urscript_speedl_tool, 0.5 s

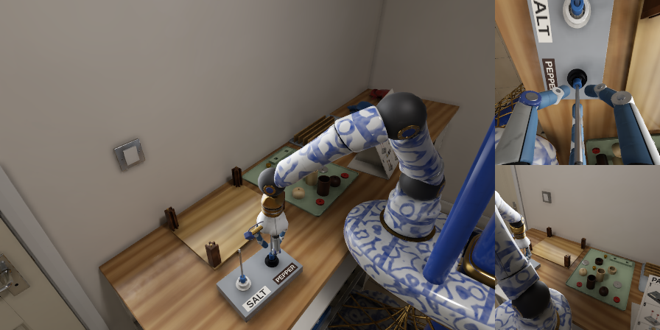R 34 707 587, -1 100 1, -18 -1 98, 27, tips 0 -22 146, 19 10 146, -19 11 147. Base. Camera 812, -3 56 83, 100 6 0

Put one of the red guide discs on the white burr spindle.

speedl(in_tool([-0.132, 0.118, -0.052, 0.00, 0.00, 0.00]), a=5)
rq_move(181)
set_thumb([0.000, -0.009, 0.000])
set_index([0.008, 0.005, 0.000])
set_middle([-0.009, 0.005, 0.000])
set_base([0.000, 0.000, 0.000])
